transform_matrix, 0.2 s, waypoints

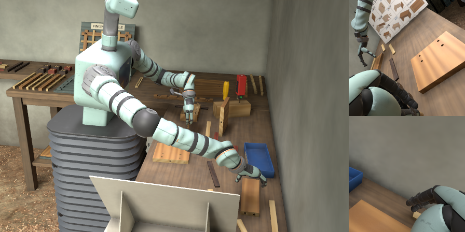R 655 -302 69, 2 42 -91, 100 -4 1, 81, tips 13 -7 104, 18 87 105, 3 87 105. L 373 116 93, 2 -5 -100, -31 95 -6, 0, tips 13 -34 104, 18 -45 105, 3 -45 106. Base. Camera 549 -1581 893, -13 90 -41, 99 15 2
right matrix: 0.038 0.999 0.025 0.655 0.907 -0.044 0.418 -0.302 0.419 0.007 -0.908 0.069; gripper: 0.081; thumb: 0.013 -0.007 0.104; index: 0.018 0.087 0.105; middle: 0.003 0.087 0.105
left matrix: -0.951 -0.307 0.016 0.373 -0.308 0.950 -0.053 0.116 0.001 -0.055 -0.998 0.093; gripper: 0.000; thumb: 0.013 -0.034 0.104; index: 0.018 -0.045 0.105; middle: 0.003 -0.045 0.106
base: 0.000 0.000 0.000

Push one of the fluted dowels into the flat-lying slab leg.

right matrix: 0.035 0.999 0.025 0.661 0.905 -0.043 0.423 -0.313 0.424 0.008 -0.906 0.065; thumb: 0.013 -0.008 0.104; middle: 0.003 0.086 0.105
left matrix: -0.960 -0.279 0.019 0.371 -0.279 0.958 -0.058 0.065 -0.002 -0.061 -0.998 0.091; thumb: 0.013 -0.039 0.102; index: 0.017 -0.042 0.104; middle: 0.003 -0.043 0.104
